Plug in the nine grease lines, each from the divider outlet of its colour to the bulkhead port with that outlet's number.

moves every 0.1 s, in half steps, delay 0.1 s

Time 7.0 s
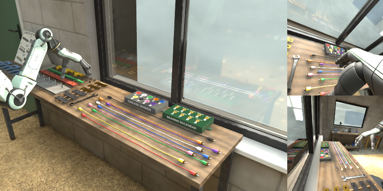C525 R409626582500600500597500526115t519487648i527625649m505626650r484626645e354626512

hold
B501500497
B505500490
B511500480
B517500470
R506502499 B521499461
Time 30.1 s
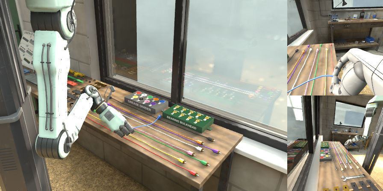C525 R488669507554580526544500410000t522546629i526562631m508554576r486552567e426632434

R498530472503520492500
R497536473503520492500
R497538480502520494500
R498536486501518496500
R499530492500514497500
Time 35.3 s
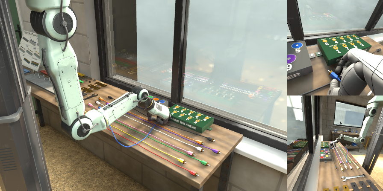C525 R523685557489592538599510503009t522537628i524576630m508553590r486548579e437636470

Ri500495500
hold
Rt500501500i501495500
Rt500499500i500499500m500500499
Rt501502499i501496498m500499497r500500498
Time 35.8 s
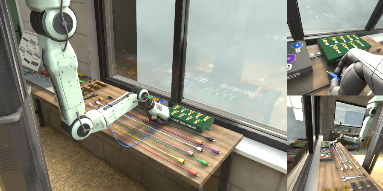C525 R523685557489592538599510503003t522539628i524570631m508553590r486548579e437636470

Rt501503499i501496498m500499496r500500497
Rt500504499m500500496r500500496
R500496500m500500496r500500497
R500494500i500497499m500500497r500501497
R500488500t500504499
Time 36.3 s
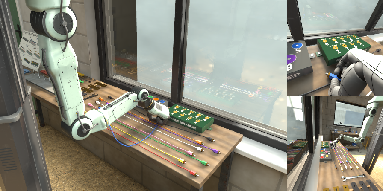C525 R523684557489592538599510503001t522540628i525568630m508552584r486549575e437636470

R500482500i501496499m500500498r500501498
R500476500t501505498i501495498m500501497r500501498
R500472500t501506498i501494498r500501497
R500482500m500500497r500501497
Rt500504499i500496499m500500497r500501497
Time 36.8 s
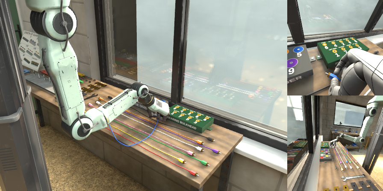C525 R523679556489592538599510503001t522540629i525568631m508553581r486550571e437636470

Ri500496498r500500499
hold
R500496500500498500500t501504498i501495497m500500501
R500478503494490498500t501507497i501493496m500500501
R500458507487480493500t502509495i502491494m500500499r500500499
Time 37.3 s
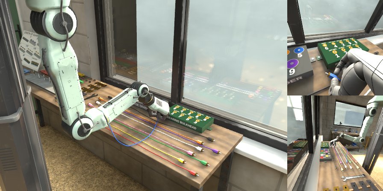C525 R522678556489592537599510505001t522541629i524568631m508553579r486551570e437636470

R497442515478470489500t501511495i502490494m500501498r500501499
R494436523468464486500r500501498
R494434535457456481500m500501498
R492438546450450476500t501512495i502488493
R490446555450450471500t502512494i503487492
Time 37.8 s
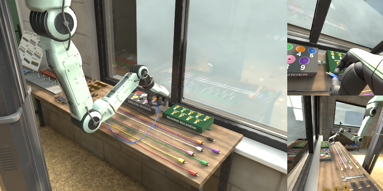C525 R522664560493599510595503531001t522541629i524568631m508554577r486552568e445635480

R489456559450452466500
R491466563452452460500t501509496i502490494
R493474567457454457500t501510496
R498482570461454455500
R501492570465454450500t501512494i502488492
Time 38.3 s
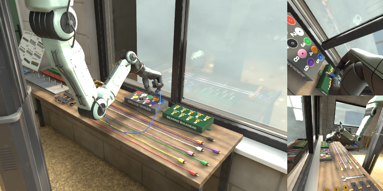C525 R521652575532590470571498570001t522541629i525568631m508554576r486552568e448630497

R507502569470454446500t501514493i503486491
R513514567474454444500t502516492i504484490
R520526557479456448500t502517491i504483489
R525536543482458453500
R527544527487464461500t502518490i504482488m500500501
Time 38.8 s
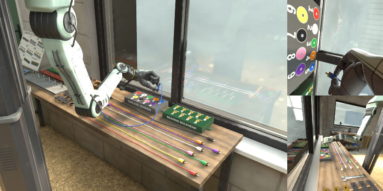C525 R527652595585546475530497595001t522541629i524567631m508554576r486552568e444630500

R528546516491470469500
R524540505495478479500t502519490
R517532497498486489500i504481487
R511518495498492496500t502518491i504482488m500500499
Rt501514493i503486491m500500498r500501499
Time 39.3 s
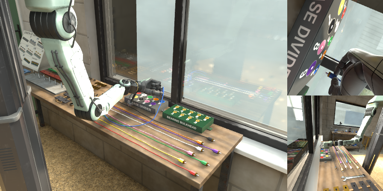C525 R533661599597525491509500600001t522541629i525567631m508554577r486552568e444631495

Rt501509496i502490494r500501498
Rr500500499
hold
Rm500500501
hold
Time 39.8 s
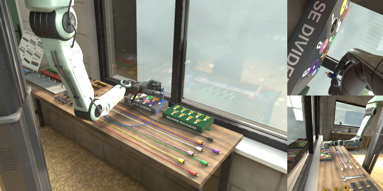C525 R533661599597525492508501600001t523541629i525568631m508554575r486552566e444631495

hold
R498512499503500502500
R500526497504500505500
R501528498
R500522500500500503500
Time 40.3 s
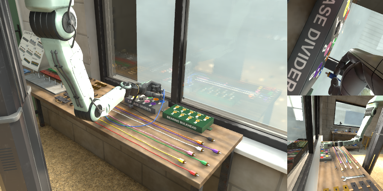C525 R533665599596527492508499600001t523541629i525568631m508554576r486552566e444631495

R500516500
R500514500
R500510500
R500510500i502489493r500500501
R500510500t501512495i502487492
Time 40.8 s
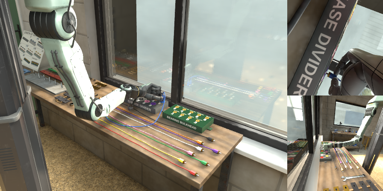C525 R533668599596528492508499600001t522541629i525568631m508554576r486552566e445631496

Rt502514493i503485490
Rt503516492i503484489
Rt503518491i504482488
Rt504523487i505478483
R501506498t506529481i507472477
R501508498t506530481
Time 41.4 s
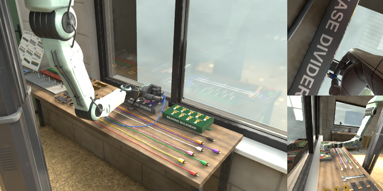C525 R533669599596528492508499600001t521541629i525568631m508554576r486552567e445631496

R500510497t506531480i507470476
R500512497
R500516497
R500518497i507470475
R500518497
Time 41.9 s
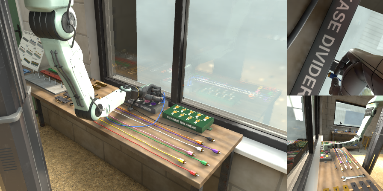C525 R533670599596528493508499600000t521542629i524568631m508554576r486552567e445631496

R501518496
R501520496
R501522496
R502526494t506531479i507470476
R502528494
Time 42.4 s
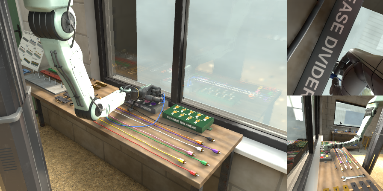C525 R533670599596527493508498600000t520543629i524568632m508554576r486552567e445631496

hold
hold
R501514496
R500504497
R501500498
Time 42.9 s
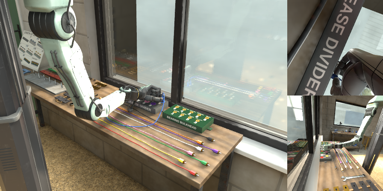C525 R533671599596528493508498600000t519543628i524569632m508554576r486552567e445631496

R501496498
hold
Rt507527482i506472479
Rt507530479i507470475
hold
Rt505524485i505476483
R500498500t502509496i502491495
Rt500499500i500500501
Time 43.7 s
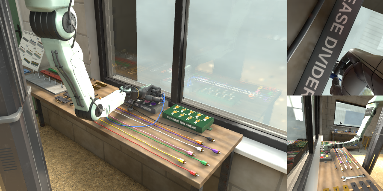C525 R533671599596528492508499600000t520543629i525568632m508554576r486552567e444631495

R500498500i500501500
Rt499499500
Rt500499500i500501500
Rt500497500i500503500
Rt501493500i499508499m500499504r500499503
Rt502489500i498511498m500498508r500499506
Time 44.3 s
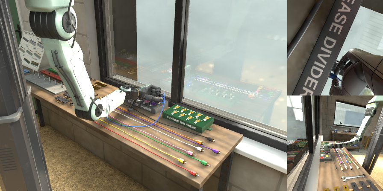C525 R533670599596528492508499600004t520540629i525571632m508554576r486552567e444631496

Rt502494500i499507499m500498509r500499506
Rt501499500i499502499m500499508r500499507
Rm499500506r500499506
Rr500498505
R497500500i500499500
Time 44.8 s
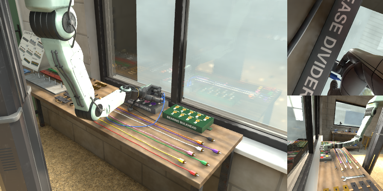C525 R533670599596528492508499600013t522534629i523579630m508552587r486550576e445631496

R494500501m500500501
R482496501r500500501
R467490501502502501500
R453478500504510505500
R446466496506520512500
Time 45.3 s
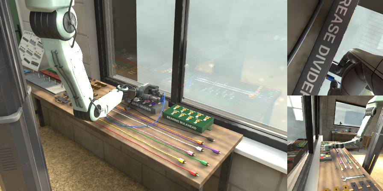C525 R529669599596528492509499600012t522534629i523579631m508552589r486549580e443631495

R455452487511534518500
R468442476517546525500
R487442461520556530500
R507446446525564533500
R523456430529568531500
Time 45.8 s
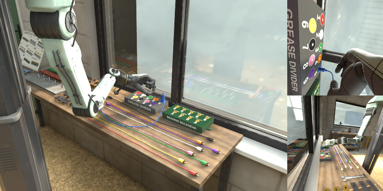C525 R518656591577551463548490587012t522534629i523579631m508552589r486549580e440630500

R535464421532570528500
R542476415534570525500
R546484412535570520500
R549494412535570513500
R552500412536572509500
